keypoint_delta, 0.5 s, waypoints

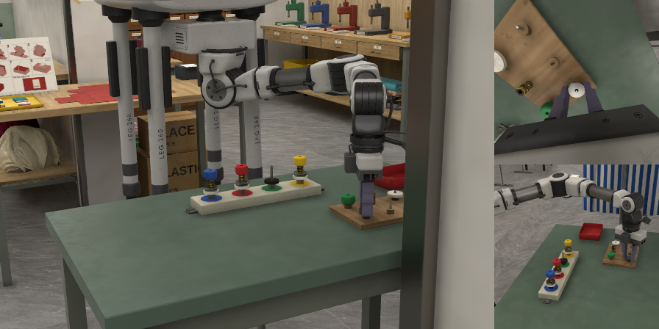R 232 464 1324, 0 100 -1, -4 -1 -100, 29. Base. Camera 500, -1 27 96, 100 3 0

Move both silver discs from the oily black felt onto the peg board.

R500498500500500510499500490 B500500500
